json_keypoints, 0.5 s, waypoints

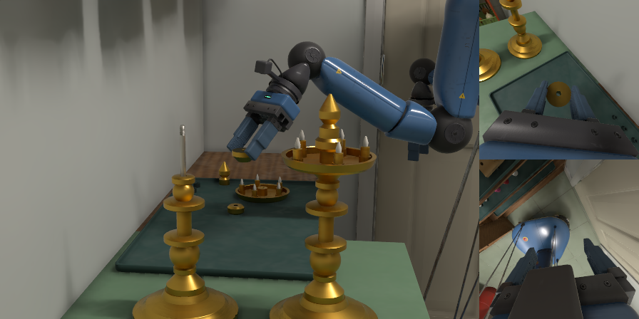R 272 -215 843, 0 0 -100, 0 -100 0, 94. L 415 520 973, 27 65 -71, 92 -38 1, 44. Base. Camera -180 1589 1230, 48 -85 -22, -87 -49 0
{"right": {"points": [271.9, -215.5, 962.7, 271.9, -158.4, 842.7, 271.9, -272.4, 842.7]}, "left": {"points": [382.7, 441.5, 1058.0, 445.1, 507.3, 973.1, 385.8, 531.8, 972.7]}, "base": [0.0, 0.0, 0.000]}

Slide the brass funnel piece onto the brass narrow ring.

{"right": {"points": [272.0, -215.3, 962.9, 272.0, -158.3, 842.9, 272.0, -272.3, 842.9]}, "left": {"points": [371.0, 614.2, 1150.2, 399.3, 699.0, 1065.8, 345.7, 699.7, 1065.6]}, "base": [0.0, -0.1, 0.000]}
